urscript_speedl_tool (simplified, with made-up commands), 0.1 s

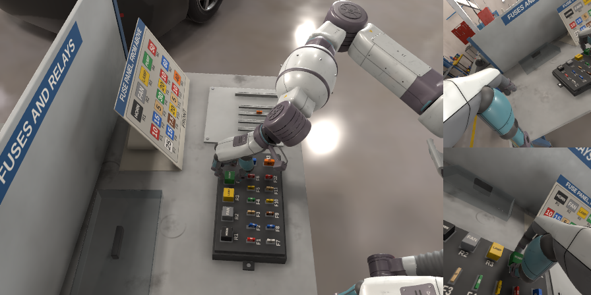R 36 836 583, -4 100 1, -98 -4 20, 13, tips 21 35 153, 23 82 155, 9 55 79. L 244 617 155, 0 100 0, 100 0 -4, 119, tips 22 14 152, 30 -130 154, 6 -130 154. Camera 905, 1 77 63, 100 -1 0

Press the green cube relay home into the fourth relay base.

right: speedl(in_tool([-0.004, -0.036, -0.095, -0.16, 0.01, -0.09]), a=5)
right: rq_move(218)
right: set_thumb([0.000, -0.040, 0.000])
right: set_index([-0.010, 0.044, 0.010])
right: set_middle([0.000, -0.001, 0.010])
left: speedl(in_tool([0.000, 0.000, 0.000, 0.00, 0.00, 0.00]), a=5)
left: rq_move(0)
left: set_thumb([0.000, 0.000, 0.000])
left: set_index([0.000, 0.000, 0.000])
left: set_middle([0.000, 0.000, 0.000])
